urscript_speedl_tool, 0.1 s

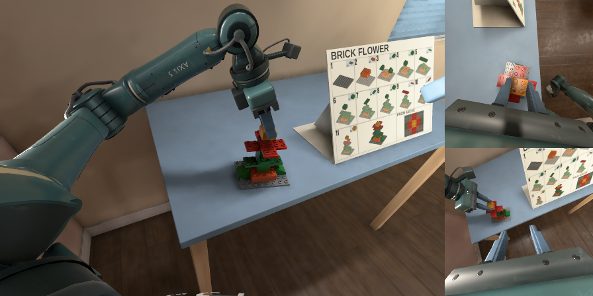R 268 100 222, -12 81 58, 98 1 19, 46. L 102 261 376, 38 93 4, 11 -1 -99, 30. Base. Head 29 40. Camera 412, 0 65 76, 100 0 0

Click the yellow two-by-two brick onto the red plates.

speedl(in_tool([0.000, 0.000, 0.000, 0.00, 0.00, 0.00]), a=5) # right
rq_move(148) # right
speedl(in_tool([0.001, 0.003, 0.006, 0.00, 0.00, 0.00]), a=5) # left
rq_move(255) # left
set_base([0.000, 0.000, 0.00])
set_head([0.00, 0.00])
